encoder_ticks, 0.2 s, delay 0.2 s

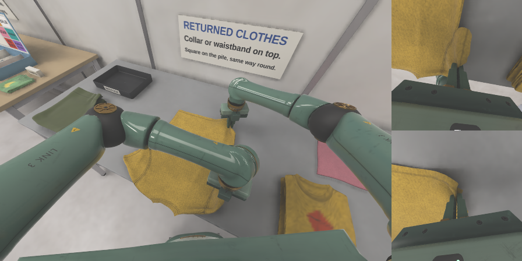R joints 74 23 -84 59 101 -92 65, 578 -202 45, 0 -1 -100, -4 -100 1, 5. L joints 80 -9 -105 100 101 -97 114, 265 -106 82, 0 -1 -100, -48 -88 1, 3. Torso joints 356. Base. Head -4 52. Camera 135 -6 585, 61 -4 -79, -7 -100 0
2888,2315,1093,2714,3198,998,2793,5,2957,1951,853,3191,3199,946,3340,3,356,0,0,2048,2002,2640

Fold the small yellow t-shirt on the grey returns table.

2913,2298,1089,2710,3217,976,2944,6,3023,2019,883,3272,3261,931,3343,1,356,0,0,2048,2002,2640
